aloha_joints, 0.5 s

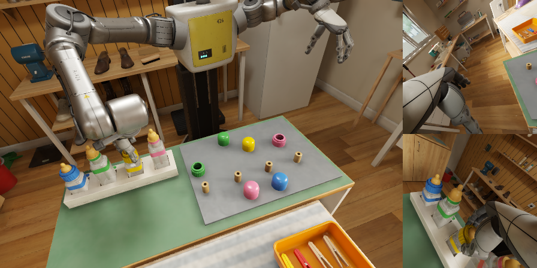R joints 98 77 -119 77 -69 103 -10, 511 -507 956, 0 -1 -100, -95 -30 0, 39, tips 14 23 134, 26 77 135, 7 79 135, -11 46 60. L joints 80 77 -57 143 72 -98 98, 530 242 1096, 0 0 -100, -96 -29 0, 104, tips 9 10 133, 25 -112 135, 7 -113 135, -11 -113 131. Torso joints 665. Base. Camera 1024 -445 1413, -70 26 -66, 42 90 -9
[1.388, 1.352, -0.988, 2.501, 1.249, -1.710, 1.714, 1.00, 0.009, 0.010, 0.133, 0.025, -0.112, 0.135, 0.007, -0.113, 0.135, -0.011, -0.113, 0.131, 1.715, 1.350, -2.075, 1.339, -1.206, 1.800, -0.168, 0.38, 0.014, 0.023, 0.134, 0.026, 0.077, 0.135, 0.007, 0.079, 0.135, -0.011, 0.046, 0.060, 0.665, 0.000, 0.000, 0.000]

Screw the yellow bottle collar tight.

[1.388, 1.352, -0.988, 2.501, 1.250, -1.710, 1.714, 1.00, 0.009, 0.010, 0.133, 0.025, -0.112, 0.135, 0.007, -0.113, 0.135, -0.011, -0.113, 0.131, 1.580, 1.433, -2.061, 1.180, -0.691, 1.697, 0.544, 0.23, 0.015, 0.046, 0.129, 0.024, 0.064, 0.132, 0.007, 0.069, 0.132, -0.011, 0.046, 0.060, 0.666, 0.000, 0.000, 0.000]
